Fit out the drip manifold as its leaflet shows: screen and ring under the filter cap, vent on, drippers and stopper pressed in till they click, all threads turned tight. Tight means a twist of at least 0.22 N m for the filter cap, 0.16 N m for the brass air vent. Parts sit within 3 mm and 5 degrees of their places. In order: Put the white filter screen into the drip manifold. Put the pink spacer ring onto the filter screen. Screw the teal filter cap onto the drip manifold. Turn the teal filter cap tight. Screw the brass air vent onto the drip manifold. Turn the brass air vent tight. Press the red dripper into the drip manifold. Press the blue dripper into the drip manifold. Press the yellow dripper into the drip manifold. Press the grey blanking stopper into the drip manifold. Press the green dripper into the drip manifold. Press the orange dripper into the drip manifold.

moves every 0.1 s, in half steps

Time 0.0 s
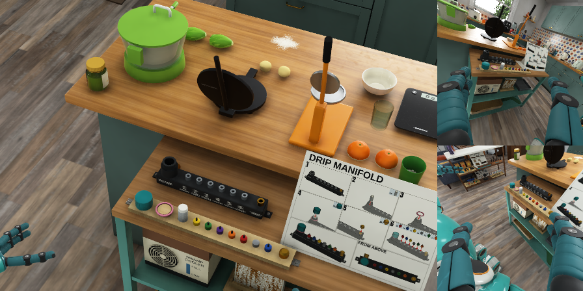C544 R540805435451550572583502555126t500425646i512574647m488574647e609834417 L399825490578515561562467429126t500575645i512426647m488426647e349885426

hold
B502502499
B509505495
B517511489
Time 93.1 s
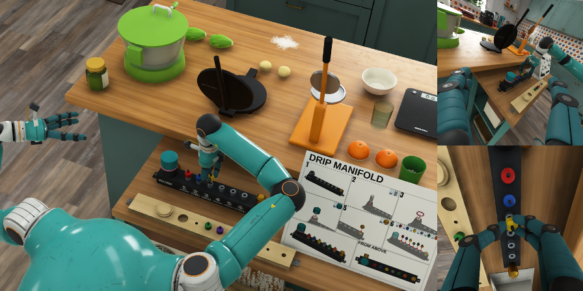C544 R505865586504599509538490592009t500487644i512512645m488514647e555819529 L407825593594515531534467412126t500575645i512426647m488426647e339885549

R498504501498500495500
R498510501498500490500
R498512501499500492500m500474487
R498514501
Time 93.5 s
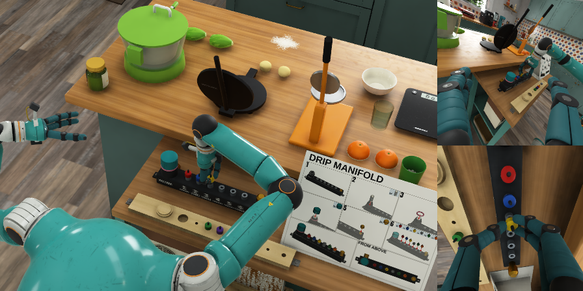C544 R504867586509599508537489592009t500487644i512512645m488514647e554819530 L407825593594515531534467412126t500575645i512426647m488426647e339885549

R500516500
R500518500
R500518500
R500518500
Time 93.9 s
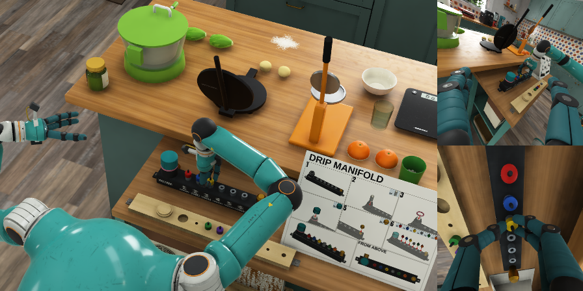C544 R504870586509599508537489592009t500487644i512512645m488514647e554820530 L407825593594515531534467412126t500575645i512426647m488426647e339885549

R500522500498500501500
R500528500e502504499
Rm500475488e502502499
hold
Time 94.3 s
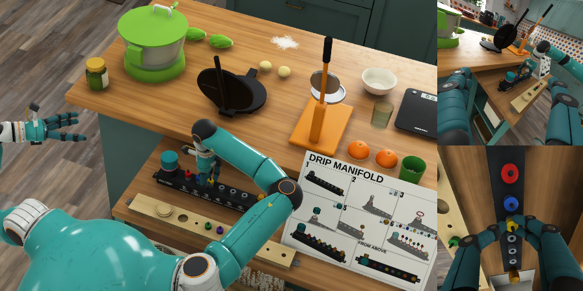C544 R504870586509599509537488592009t500487644i512512645m488514646e554819530 L407825593594515531534467412126t500575645i512426647m488426647e339885549

R500516500
R500506500
R500500500
R500494500
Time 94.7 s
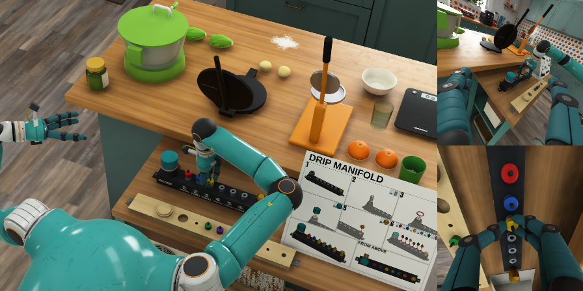C544 R504870586509599508537489592009t500487644i512512645m488514646e554819530 L407825593594515531534467412126t500575645i512426647m488426647e339885549

R500492500
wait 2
R500496500t500515493i500489496m500487495
R500500500t500501500i500499500m500499500
Rt500499500i500501500m500501500
R500498500t500498500i500503500m500503500
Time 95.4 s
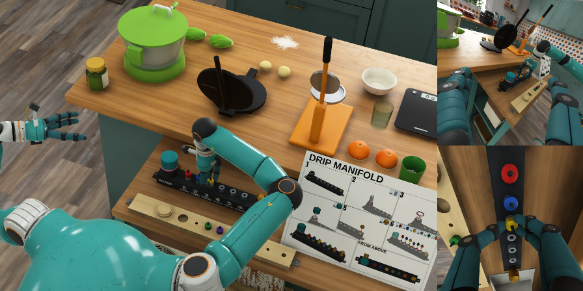C544 R504870586509599508537489592013t500485645i512514646m488516647e554819530 L407825593594515531534467412126t500575645i512426647m488426647e339885549

R500482500t500497499i500504499m500503499
R499464494t500497499m500503499
R499458463i500503500m500504500
R500466432t500497501i500503501m500503500
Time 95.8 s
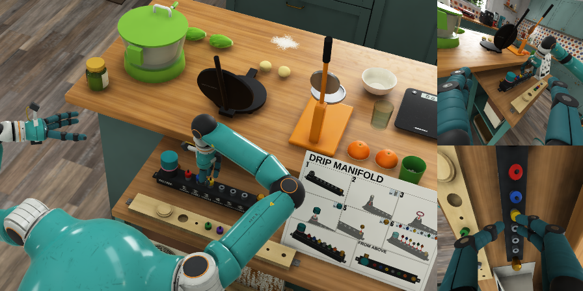C544 R504862581509599508537489592020t500482644i512517645m488519647e555816529 L407825593594515531534467412126t500575645i512426647m488426647e339885549

R512482415
R530496410t500498501i500502501
R550506416499500503500
R565508425500500504500t500499500
